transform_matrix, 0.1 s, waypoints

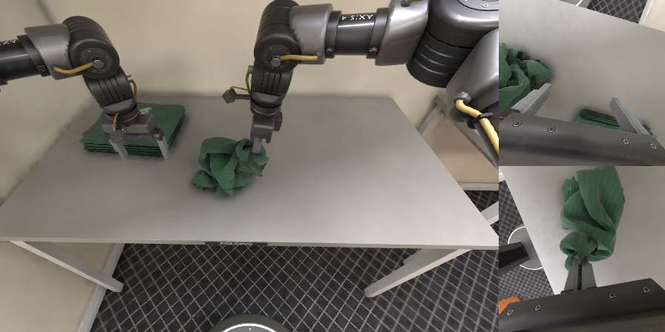R 554 -11 193, 5 12 -99, 100 -6 4, 3. L 556 304 160, 0 0 -100, 0 100 0, 110. Base. Head 1 49. Camera 129 1 598, 66 1 -75, 2 -100 0
right matrix: 0.051 0.998 0.049 0.554 0.991 -0.056 0.123 -0.011 0.125 0.043 -0.991 0.193; gripper: 0.003
left matrix: -1.000 0.000 -0.001 0.556 0.000 1.000 0.000 0.304 0.001 0.000 -1.000 0.160; gripper: 0.110
base: 0.000 0.000 0.000
head: 0.016 0.848

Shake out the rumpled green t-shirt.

right matrix: 0.101 0.989 0.106 0.561 0.954 -0.126 0.273 -0.004 0.283 0.074 -0.956 0.267; gripper: 0.000
left matrix: -1.000 0.000 0.000 0.555 0.000 1.000 0.000 0.304 0.000 0.000 -1.000 0.161
